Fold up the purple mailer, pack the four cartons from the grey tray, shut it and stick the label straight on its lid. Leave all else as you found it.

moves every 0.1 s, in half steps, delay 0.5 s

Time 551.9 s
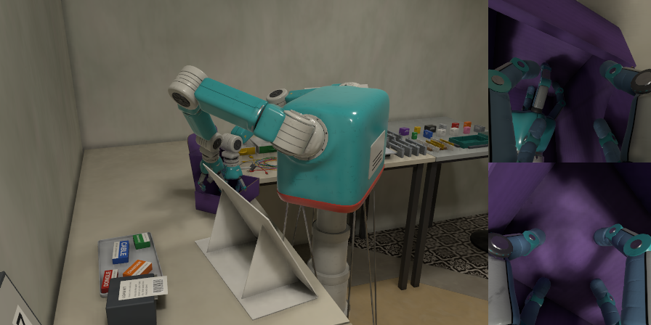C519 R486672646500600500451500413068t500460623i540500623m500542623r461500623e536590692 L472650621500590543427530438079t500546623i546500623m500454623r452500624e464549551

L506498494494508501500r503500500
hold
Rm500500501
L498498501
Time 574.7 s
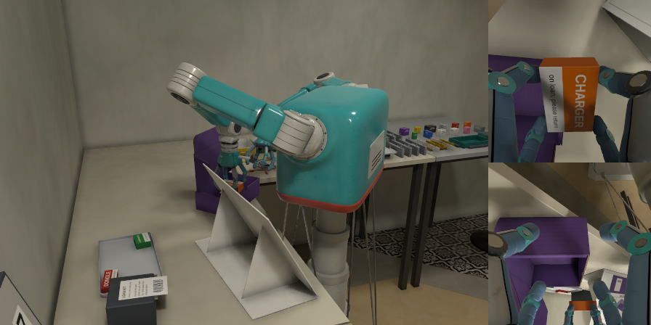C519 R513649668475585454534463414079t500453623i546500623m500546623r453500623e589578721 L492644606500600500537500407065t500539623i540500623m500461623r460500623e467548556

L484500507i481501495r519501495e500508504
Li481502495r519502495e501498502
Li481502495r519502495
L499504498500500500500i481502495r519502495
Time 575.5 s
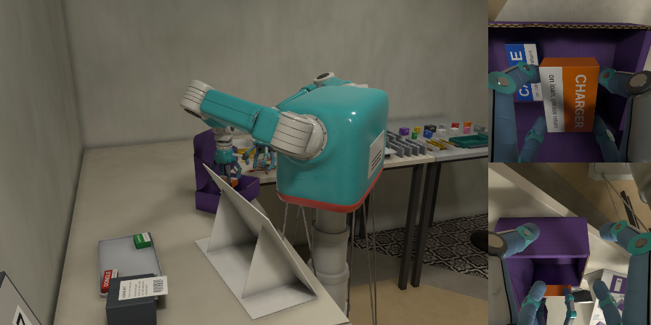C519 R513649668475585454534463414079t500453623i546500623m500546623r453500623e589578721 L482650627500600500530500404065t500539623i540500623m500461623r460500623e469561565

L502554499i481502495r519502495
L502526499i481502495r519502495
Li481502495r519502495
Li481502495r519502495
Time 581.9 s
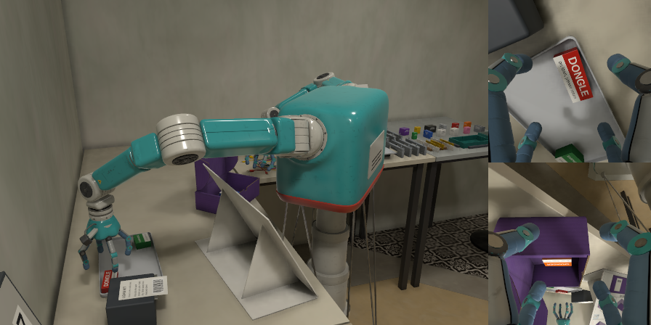C519 R513649668475585454534463414079t500453623i546500623m500546623r453500623e589578721 L411656500500600500413501450096t500555623i554500623m500445623r445500623e468565476

L500512504
L501508509
L500508507
L500510504
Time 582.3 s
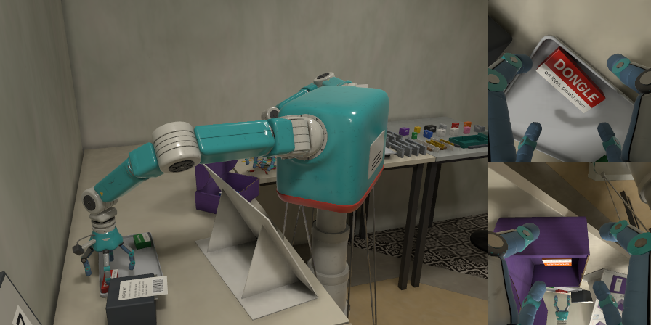C519 R513649668475585454534463414079t500453623i546500623m500546623r453500623e589578721 L411666502500600500402500479096t500555623i554500623m500445623r445500623e465571479

Li495500501
hold
Li493500502
Li492500502
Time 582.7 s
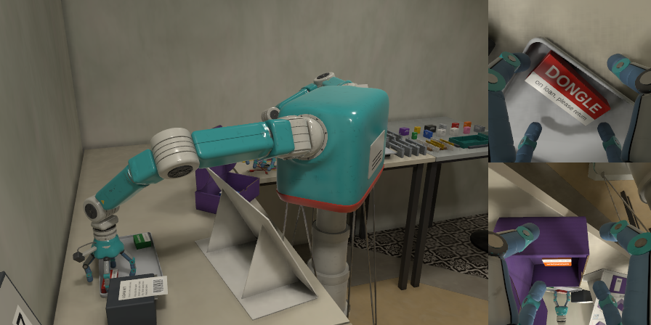C519 R513649668475585454534463414079t500453623i546500623m500546623r453500623e589578721 L411671503500600500402500481096t500555623i558500622m500445623r445500623e464574481

Li491500502
L502502499i490500502
L502498499
L501498502i490500502
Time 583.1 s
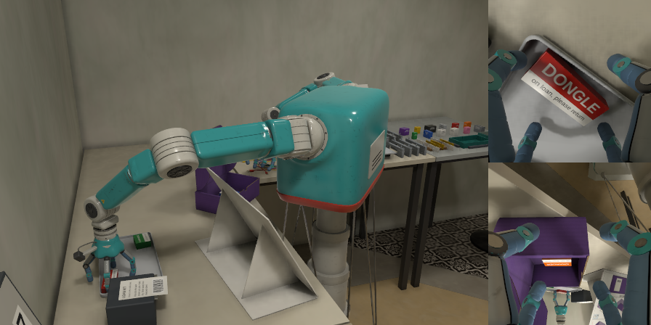C519 R513649668475585454534463414079t500453623i546500623m500546623r453500623e589578721 L411671504500600499402500481096t500555623i559500622m500445623r445500623e464574481

hold
L501502502i501500500
L502504499i504500499
Li505500499
L500500500
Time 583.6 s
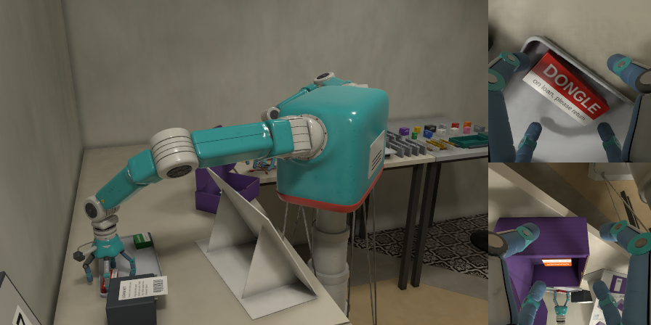C519 R513649668475585454534463414079t500453623i546500623m500546623r453500623e589578721 L411671504500600499402500481096t500555623i554500623m500445623r445500623e464574481

hold
hold
Li492500500r508500500
hold
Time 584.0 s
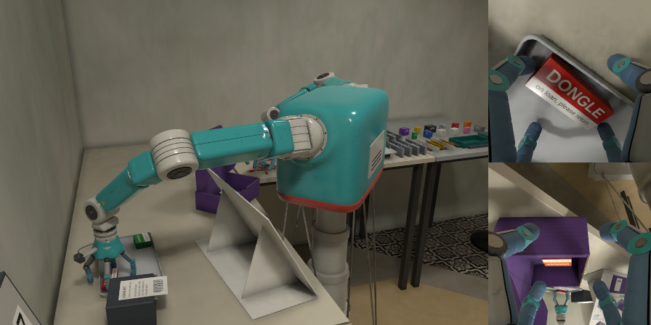C519 R513649668475585454534463414079t500453623i546500623m500546623r453500623e589578721 L411672504500600500402500481096t500555623i553500623m500445623r445500623e464575481

Li497500502r503500502
L502496499i497500502r503500502
Li497500502r503500502
hold
Li497500501r503500501
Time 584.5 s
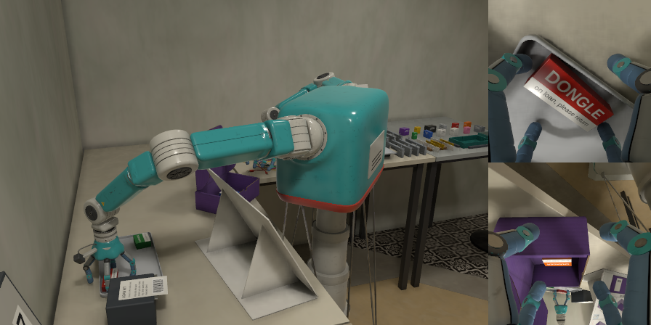C519 R513649668475585454534463414079t500453623i546500623m500546623r453500623e589578721 L411672504500600500402500481096t500555623i551500623m500445623r448500623e464575481

Li497500501r503500501
hold
Li497500501r503500501
Li497500501r503500501
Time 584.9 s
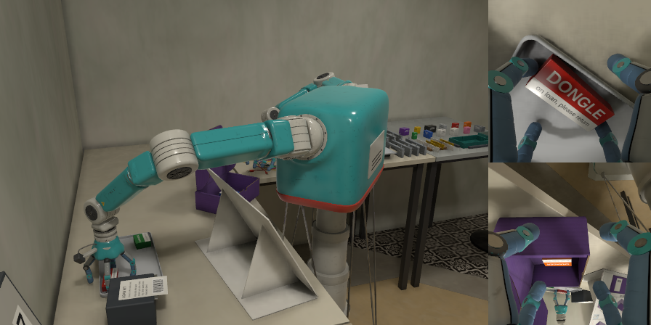C519 R513649668475585454534463414079t500453623i546500623m500546623r453500623e589578721 L411672504500600500402500481096t500555623i548500625m500445623r452500625e464575481

hold
L502496499
L502478499
L502452499e508468490
L500418500e512452486
L503396505500498500500e520446479
L513404530500486500500e517452485
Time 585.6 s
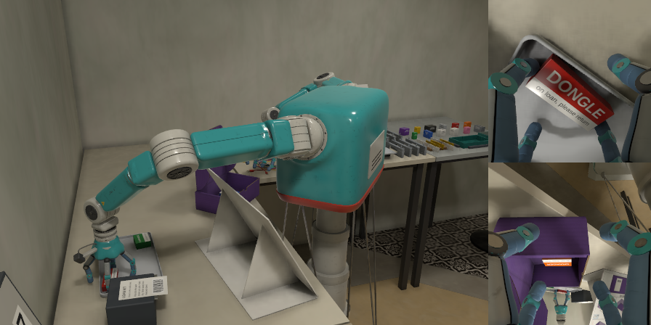C519 R513649668475585454534463414079t500453623i546500623m500546623r453500623e589578721 L411672504500600500402500481096t500555623i548500627m500445623r452500626e464575481

L524428560500472500500e505464501
L532460586499460498500e493474520
L535484602501450497500e482482536
L539494609501446497500
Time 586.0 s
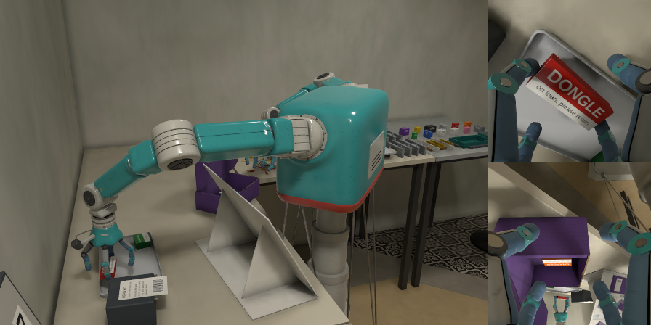C519 R513649668475585454534463414079t500453623i546500623m500546623r453500623e589578721 L411656504500600500402500480096t500555623i548500627m500445623r452500626e467565477

L539494609500446500500
L539492609500446500500
L540492611502448499500
L539494609502448499500e476490573
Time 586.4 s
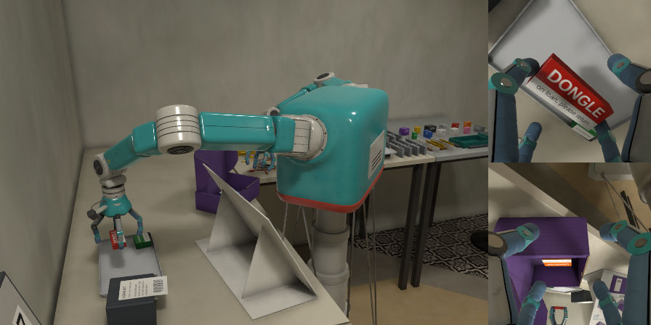C519 R513649668475585454534463414079t500453623i546500623m500546623r453500623e589578721 L417647522500600500412500453096t500555623i548500627m500445623r452500626e466559481

L539494609502446499500e478490581
L540492611501446497500e481494586
L541492608501446497500e487496587
L545492603500446500500
